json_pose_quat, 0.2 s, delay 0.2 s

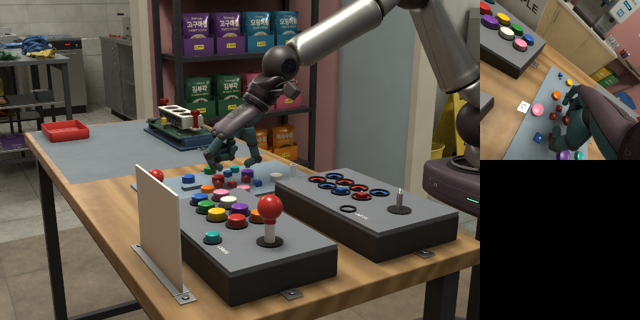R 647 -69 35, -1 0 -100, 100 1 -1, 29, tips 16 17 107, 16 78 107, 7 43 74, -10 40 66, -21 39 60. Camera 1038 922 363, -36 -89 -28, -92 38 -1
{"arm": {"position": [0.647, -0.069, 0.035], "rotation": [0.002, -0.705, -0.709, 0.003], "gripper": 0.029, "thumb": [0.016, 0.017, 0.107], "index": [0.016, 0.078, 0.107], "middle": [0.007, 0.043, 0.074], "ring": [-0.010, 0.040, 0.066], "little": [-0.021, 0.039, 0.060]}}

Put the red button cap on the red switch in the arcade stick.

{"arm": {"position": [0.666, -0.116, 0.017], "rotation": [-0.002, -0.714, -0.700, 0.001], "thumb": [0.016, 0.016, 0.107], "ring": [-0.010, 0.041, 0.066]}}
